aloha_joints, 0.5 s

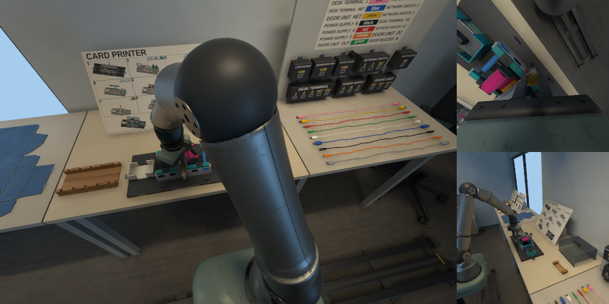R joints -42 20 -15 115 7 45 148, 430 220 109, 0 0 -100, -82 58 0, 23. Torso joints 445. Base. Head -11 50. Camera 8 135 672, 62 -13 -77, -20 -98 0
[-0.726, 0.358, -0.253, 2.007, 0.129, 0.789, 2.583, 0.21, 0.445, 0.000, 0.000, 0.000, -0.200, 0.880]

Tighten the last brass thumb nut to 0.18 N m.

[-0.720, 0.355, -0.246, 2.005, 0.124, 0.791, 2.553, 0.35, 0.445, 0.000, 0.000, 0.000, -0.200, 0.880]
